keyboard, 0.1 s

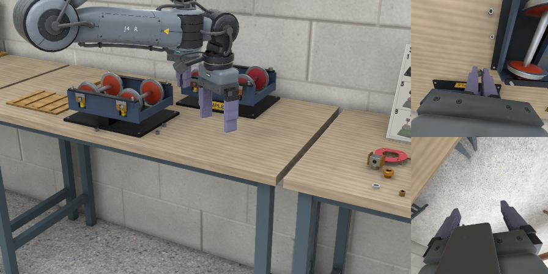R 26 428 1118, 0 100 0, 51 0 -86, 94. L -73 503 1644, 1 100 0, -83 1 56, 12. Base. Camera 638, 0 39 92, 100 0 0

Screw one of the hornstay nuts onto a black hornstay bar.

L> a15 r6 w15 q1 x3
